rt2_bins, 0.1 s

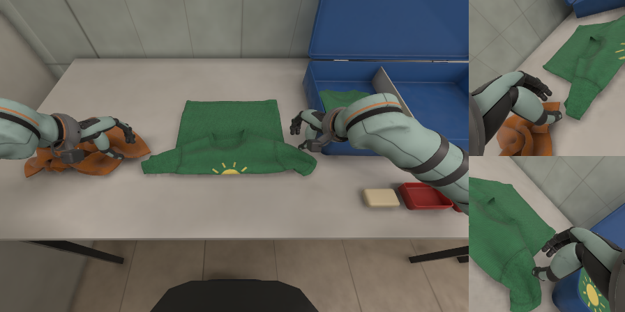R 502 -159 94, 5 14 -99, 98 20 7, 32, tips 13 17 104, 18 62 105, 3 61 105. L 466 256 106, -1 -19 -98, -96 27 -5, 32, tips 13 -17 104, 18 -62 105, 3 -62 105. Base. Head 0 44. Camera 185 0 496, 55 0 -83, 0 -100 0

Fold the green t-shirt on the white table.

0 136 142 128 124 129 129 154 128 128 128 128 128 128 128 128 128 130 128 132 134 127 126 153 128 128 128 128 128 128 128 128 128 128 128 128 128 128
